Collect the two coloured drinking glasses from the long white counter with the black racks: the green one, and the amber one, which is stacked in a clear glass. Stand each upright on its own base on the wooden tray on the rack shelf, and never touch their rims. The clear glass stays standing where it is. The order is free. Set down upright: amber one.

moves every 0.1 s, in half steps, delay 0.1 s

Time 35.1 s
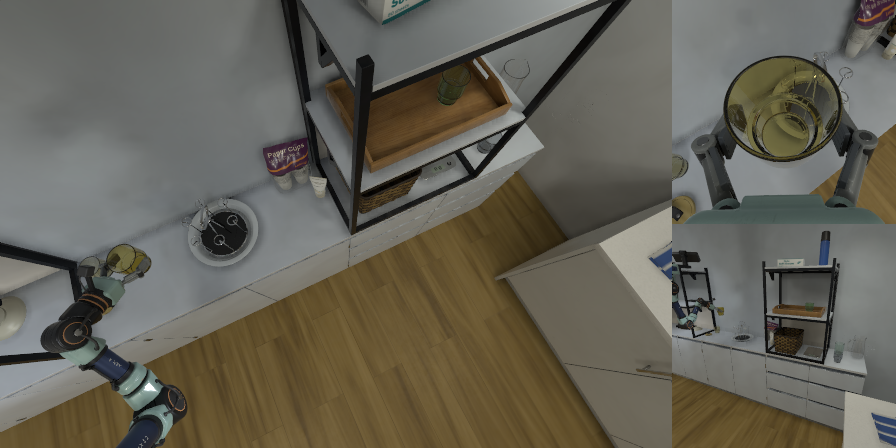C571 R352712297512551585599500486079e381730199

B481445500
B479441500
B478439499
B477436499
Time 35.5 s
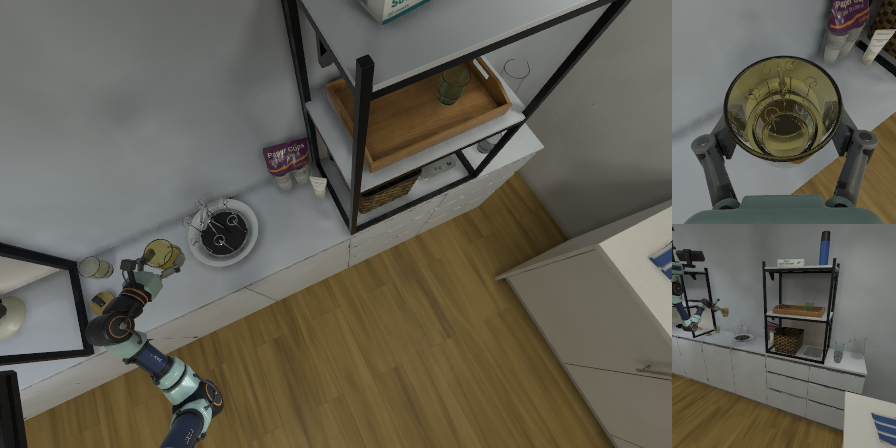C571 R378712301512551585599500486079e406730203

B477434499
B477433499
B476431499
R500500500 B476430499
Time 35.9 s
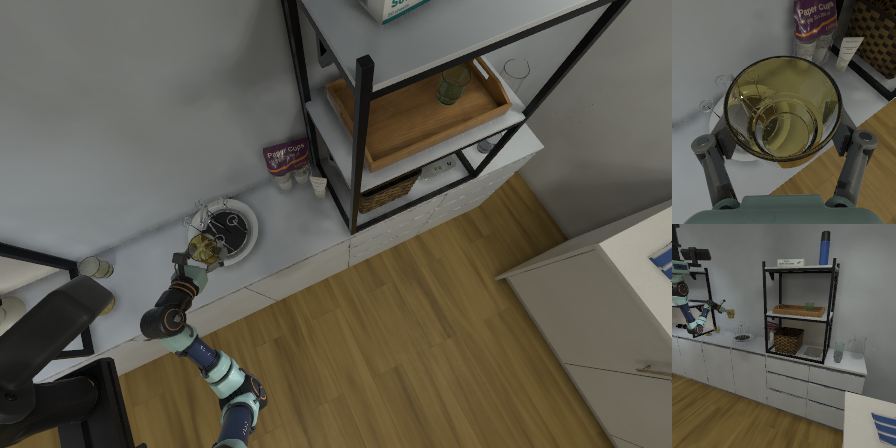C571 R408712304513551585599500485079e436730206

B476431499
B476430500
B476430500
B476432499
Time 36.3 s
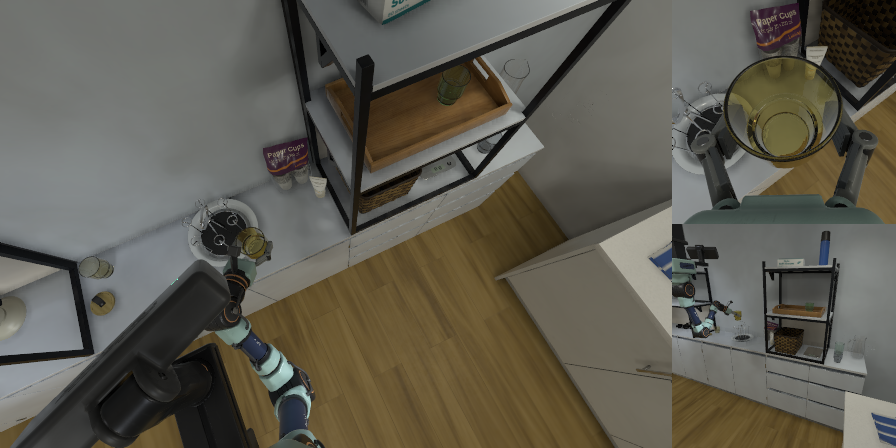C571 R440712308513551585599500485079e469730210

B476434499
B478437499
B479437499
B479439499
